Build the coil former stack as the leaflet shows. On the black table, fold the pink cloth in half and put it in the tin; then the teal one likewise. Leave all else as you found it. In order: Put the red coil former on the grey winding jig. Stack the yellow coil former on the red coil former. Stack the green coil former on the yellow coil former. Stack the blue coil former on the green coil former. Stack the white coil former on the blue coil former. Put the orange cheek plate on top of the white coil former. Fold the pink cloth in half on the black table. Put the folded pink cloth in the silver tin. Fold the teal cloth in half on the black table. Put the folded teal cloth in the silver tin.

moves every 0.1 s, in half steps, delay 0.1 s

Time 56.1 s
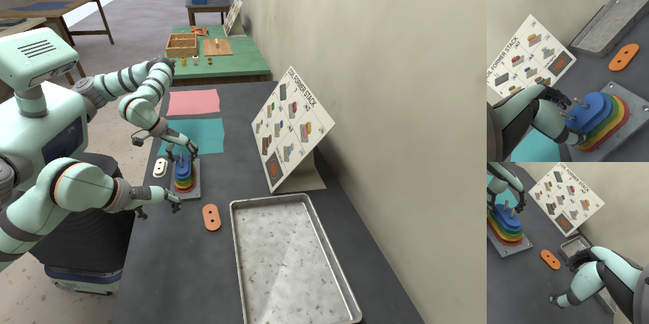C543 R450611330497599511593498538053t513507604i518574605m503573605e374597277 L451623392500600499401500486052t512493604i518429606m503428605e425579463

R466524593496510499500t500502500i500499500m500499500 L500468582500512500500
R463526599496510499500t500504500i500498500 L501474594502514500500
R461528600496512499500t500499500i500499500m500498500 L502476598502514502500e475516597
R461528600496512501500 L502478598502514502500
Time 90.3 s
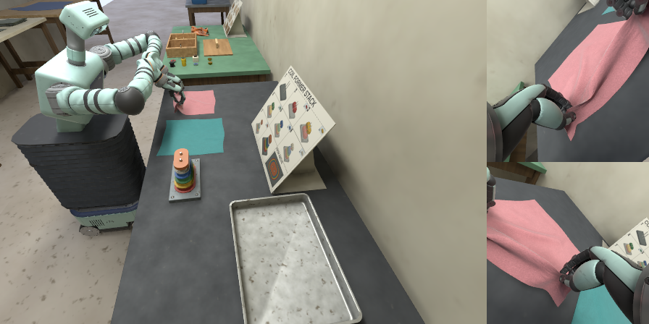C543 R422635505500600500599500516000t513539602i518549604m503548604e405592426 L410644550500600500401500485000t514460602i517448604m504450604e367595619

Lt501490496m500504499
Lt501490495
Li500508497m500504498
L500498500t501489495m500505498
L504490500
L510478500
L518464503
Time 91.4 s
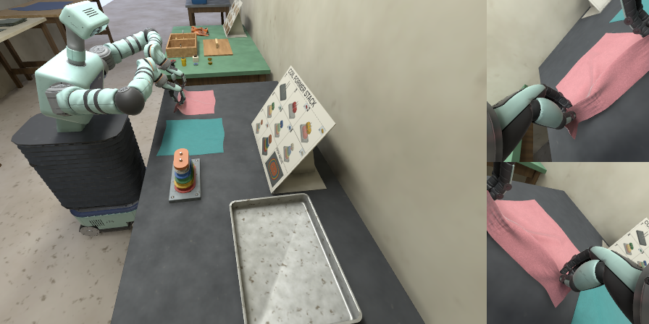C543 R422635505500600500599500516000t513539602i518549604m503548604e405592426 L415635551500600500401500485000t514459602i518448604m503452604e367591618

hold
L498500500
hold
R502498500502500498500 L502498500500500498500
R510494500502502496500 L512494501500502496500
R526490501500504492500 L530490501500502492500
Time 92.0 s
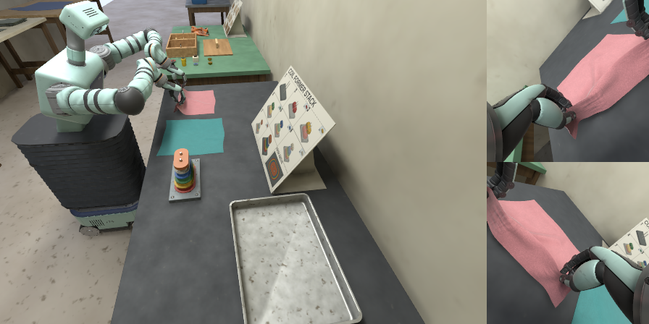C543 R422634505500600500599499516000t513539602i518549604m503548604e405592426 L415634551500600500401500485000t514459602i518448604m503452604e367590618

R548486504501504484500 L552486505503504484500
R566488507503506480500 L572488507503506478500
R576498508503506476500 L582500508503508476500
R578510508503506474500t502512494 L584510510503506476500
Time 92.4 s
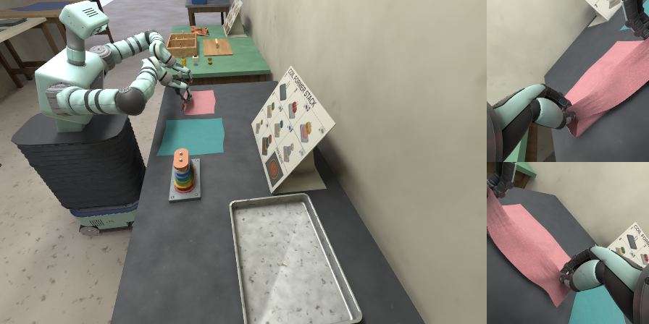C543 R432632506510599501599490512000t513539602i518549604m503548604e405593427 L427632552510599501401510488000t514459602i518448604m503452604e369593617

R572518507503506476500 L578518510503506476500
R562524507503504478500 L566524507501506478500
R544530504501502482500 L548528504501504482500
R528532503501502486500 L532530504501502486500
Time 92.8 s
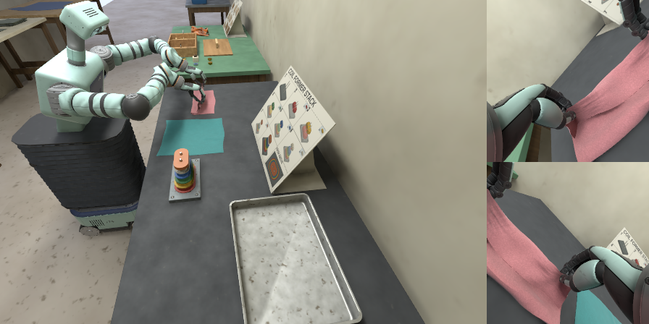C543 R449635508527596502596473508000t513539602i518549604m503548604e406600430 L445635554526597502404526493000t514459602i518448604m503452604e371602615

R518528503502502490500 L520530503501502488500
R510522500502502494500t501510495i499491497m500497499 L512524503t500492496i499508498m500503499
R504514500500500496500t501499499i499498499m500503500 L506512500500500496500t499502500i499502499m500497500
R502506500t500484502i499508501m500511501 L502504498t499518503i500494501m500489501
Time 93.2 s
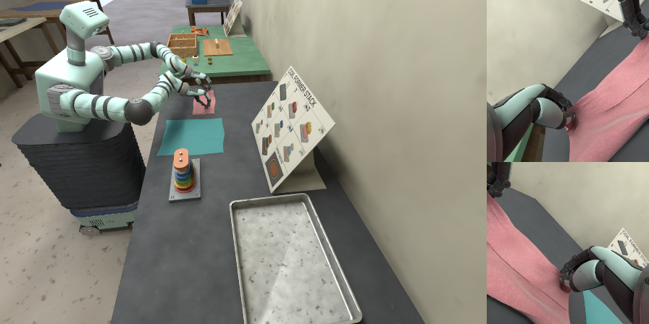C543 R454641508534594502594466506000t513539602i518549604m503548604e407605431 L450641554533594502406534494000t514459602i518448604m503452604e372607614

R506500500t500477502i499513501m500515501 L506500500t499524503i500490501m500486501
R512498501t500478502i500514501 L512500501t499523502i500490501m500488501
R514498501t500487500i500508500 L514498501t499513500
R514498501t500495500 L516498501i500498500m500498500
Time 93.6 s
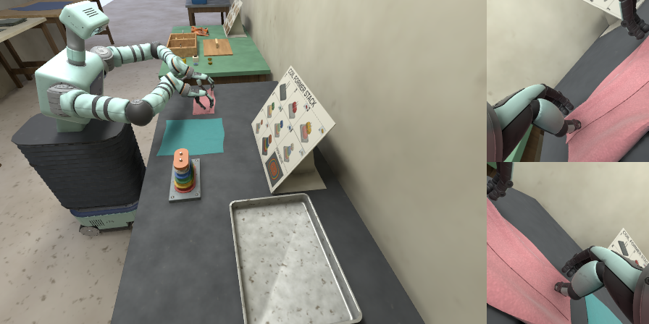C543 R456642508534594502594466506027t513521604i518560605m503560605e407606432 L452642555534594502406534494027t513479605i518440605m503439605e372608614

R516498501 L516498501
R516494501 L514492501
R510482500 L508482498
R492468500500500502500 L494470498500500502500
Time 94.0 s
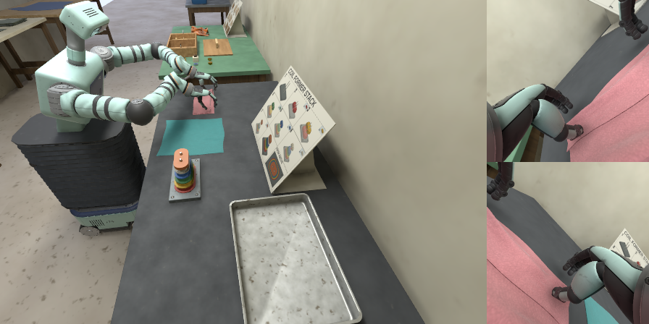C543 R460641509534594502594466506035t513516604i518563605m503563605e407606433 L456641555534594502406534494034t512484604i517438605m503437605e374608612

R468458496500500510500 L470458497500500508500
R448456495499500516500 L446456497499500516500
R430464495499500522500 L430462497499500522500e485452515
R428472495499500522500 L428472495499500524500
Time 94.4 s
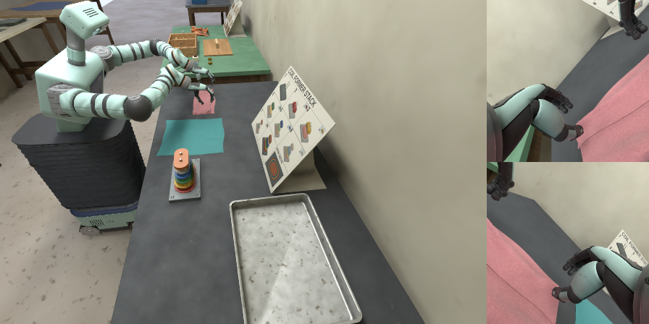C543 R454633508528596502596472506035t513516604i518563605m503563605e407601432 L450633554528596502404528494034t512484604i517438605m503437605e373602614

R446482495497500518500 L446484495499500518500
R468490498497500512500 L468490498499500512500
R486496499 L486496499
hold
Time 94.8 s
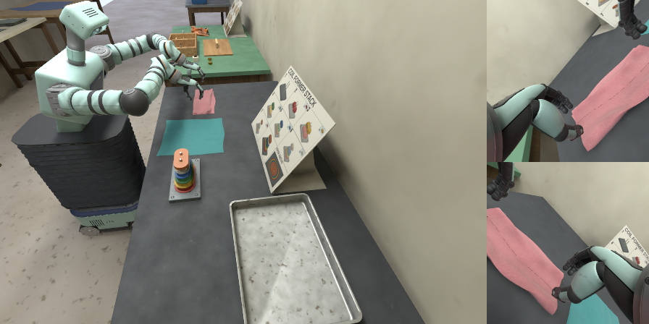C543 R442629507516599501599484507035t513516604i518563605m503563605e406595431 L439629554516599501401516494034t512484604i517438605m503437605e370595616

hold
R498500500 L498500500
R498504498500500502500 L498502500
R498510496500500504500 L494510502500498504500
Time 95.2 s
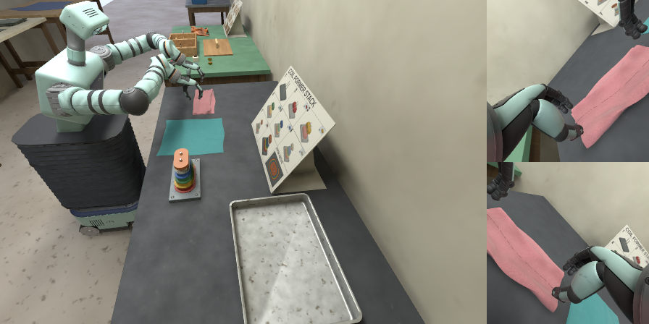C543 R442629507515599501599485507035t513516604i518563605m503563605e406595431 L438629554515599501401515494034t512484604i517438605m503437605e370595616

R496522490500498510500 L490524504500498510500
R495540482499496518500 L486540505499498518500
R497550480499496518500 L486550505497496520500
R499550484499498514500 L490550504497496514500
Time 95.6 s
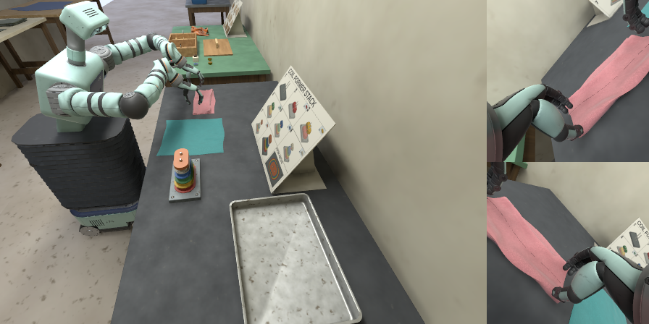C543 R441635505505600500599495509035t513516604i518563605m503563605e406597428 L436635555505600501400505492034t512484604i517438605m503437605e370596616

R496542492 L492542502500498508500
R496530496500500502500 L494530502
R498518498 L498516500
hold
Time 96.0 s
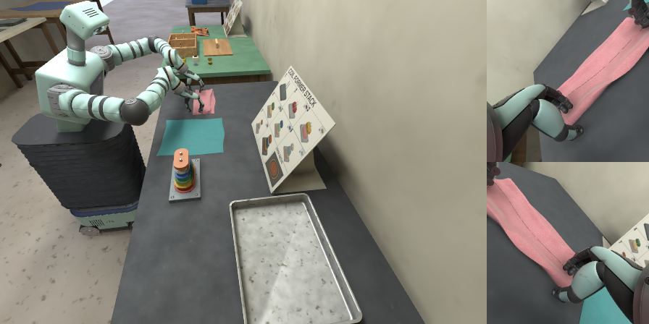C543 R441644503500600500600500509035t513516604i518563605m503563605e406602426 L435643555500600500400500490034t512484604i517438605m503437605e370600616

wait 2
Rm500500501
Rt500504500i500496500m500497501 Lt500496500i500504500m500504500
R500502500t500505500m500496500
Ri500496500m500495500 L500502500t500496500i500504500m500504500
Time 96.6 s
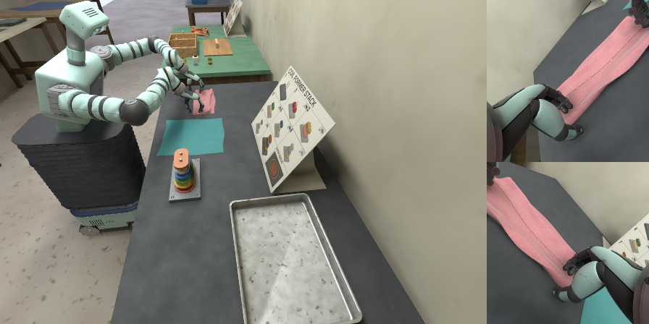C543 R441644503501600500600499509032t513517604i518561605m503562605e406603426 L435644555500600500400500490031t512482604i517439605m503439605e371600616

Rt500504500i500496500m500495500 Lt500496500i500504500m500504500
R498502500t500504500i500496500 Li500504500m500504500
Ri500496500m500500501 Lt500497500i500505500m500504500
Rt500504500i500495500m500501500 Lt500497500i500505500m500504500
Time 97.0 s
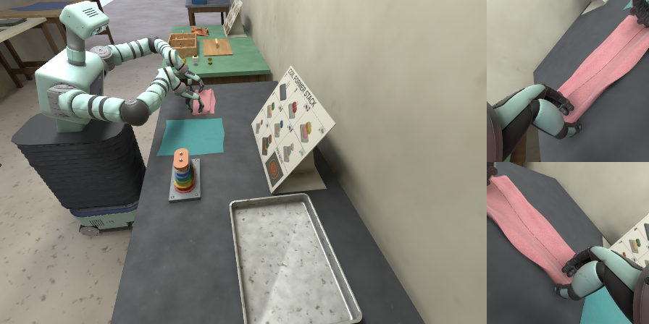C543 R442644503501600500600499509023t513522604i518557605m503558605e406603427 L435644555500600500400500490023t513478604i517443605m503443605e371600616

Ri500495500 Lt500497500i500505500m500504500
Rt500503500i500495500 Lt500497500i500505500m500504500
Rt499504500i500495500 Lt500497501i500506500m500504501
Ri500494499 Lt500497500i500506499m500504500
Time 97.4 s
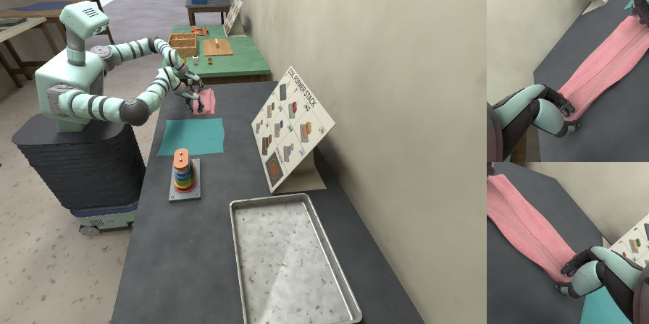C543 R442644503501600500600499509018t513526604i518553606m503559605e406603427 L435644555500600500400500490015t513475604i518448606m503447605e371600616

Rt500504500i500493499 Lt500496500i500507499m500505500
Rt500504500i500493499 Lt500495500i500506500m500505500
Rt500504500i500494500 Li500505500m500505500
Rt500505500i500494500 Lt500496500i500505500m500505500
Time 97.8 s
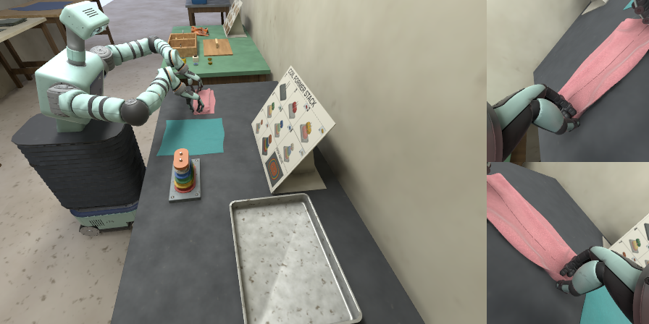C543 R441644503501600500600499509012t513529605i518549606m503559605e406603426 L435644555500600500400500490005t513471605i518454606m503452605e371600616

Rt500505500i500496500 Lt500495500i500506499m500505500
Rt500506500i500498499 Lt500494500i500506499m500505500
Rt500507499 Lt500494500m500505500
R500500502t501509499 L500500498t500497499m500506499
